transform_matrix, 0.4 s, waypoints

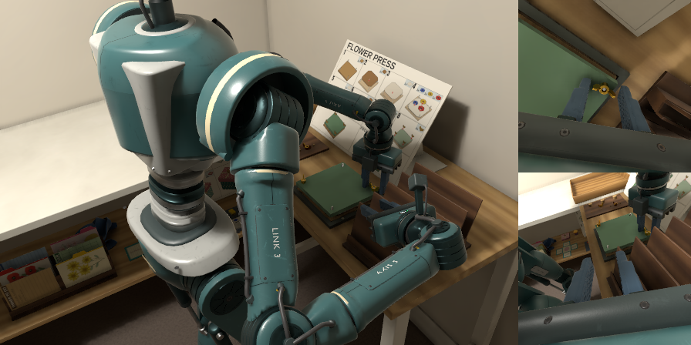R 267 -278 184, 31 87 -38, 94 -33 1, 32. L 454 -127 50, 0 0 -100, 21 -98 0, 38. Base. Camera -291 -699 793, 45 66 -60, 79 -61 -9
right matrix: 0.112 0.944 0.310 0.267 0.359 -0.330 0.873 -0.278 0.926 0.013 -0.376 0.184; gripper: 0.032
left matrix: 0.978 0.208 0.003 0.454 0.208 -0.978 0.000 -0.127 0.003 0.001 -1.000 0.050; gripper: 0.038
base: 0.000 0.000 0.000

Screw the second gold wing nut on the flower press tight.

right matrix: 0.113 0.944 0.310 0.267 0.359 -0.330 0.873 -0.278 0.926 0.013 -0.376 0.184
left matrix: 0.598 0.801 0.002 0.454 0.801 -0.598 0.000 -0.127 0.001 0.002 -1.000 0.050; gripper: 0.000
